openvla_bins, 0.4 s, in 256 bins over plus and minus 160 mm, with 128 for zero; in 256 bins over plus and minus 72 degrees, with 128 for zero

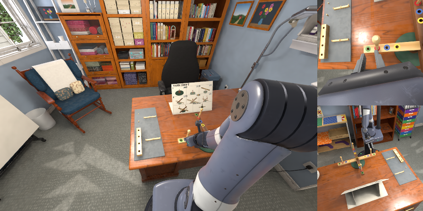R 189 214 682, -20 27 94, 93 -25 27, 28. Base. Camera 1544, 0 -74 -67

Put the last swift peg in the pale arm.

52 95 124 128 109 111 65 128 128 128
